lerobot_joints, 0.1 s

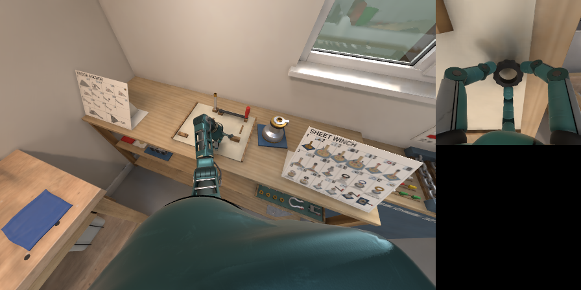R joints 13 34 68 -34 -81 -122, 574 -176 48, 0 0 -100, -30 95 0, 46, tips 0 -31 152, 27 15 152, -28 16 152. Torso joints 685. Base. Camera 98 -24 768, 53 -19 -83, -33 -94 0
{"j1.pos": 13.0, "j2.pos": 34.4, "j3.pos": 68.0, "j4.pos": -33.8, "j5.pos": -81.1, "j6.pos": -121.7, "grip.pos": 31, "thumb_x.pos": 0.0, "thumb_y.pos": -31.2, "thumb_z.pos": 152.1, "index_x.pos": 26.5, "index_y.pos": 15.3, "index_z.pos": 152.2, "middle_x.pos": -27.5, "middle_y.pos": 15.9, "middle_z.pos": 152.2, "t1.pos": 684.9, "forward.pos": 0.0, "left.pos": 0.0, "turn_left.pos": 0.0}

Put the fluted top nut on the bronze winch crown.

{"j1.pos": 15.1, "j2.pos": 35.7, "j3.pos": 73.3, "j4.pos": -32.5, "j5.pos": -84.3, "j6.pos": -129.1, "grip.pos": 21, "thumb_x.pos": 0.0, "thumb_y.pos": -18.4, "thumb_z.pos": 147.8, "index_x.pos": 9.7, "index_y.pos": 6.0, "index_z.pos": 145.8, "middle_x.pos": -10.7, "middle_y.pos": 6.6, "middle_z.pos": 145.8, "t1.pos": 684.9, "forward.pos": 0.0, "left.pos": 0.0, "turn_left.pos": 0.0}
